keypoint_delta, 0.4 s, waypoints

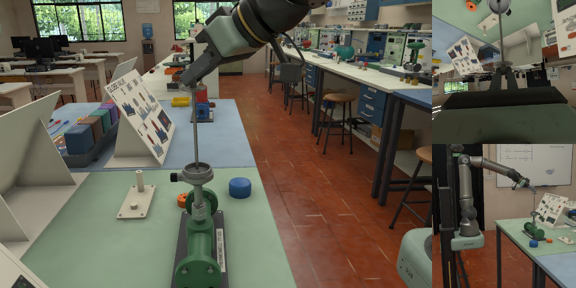R -41 77 514, -69 59 42, -52 0 -86, 11. Camera 428, -1 36 93, 100 2 0

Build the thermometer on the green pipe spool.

R500511500494499491505499509
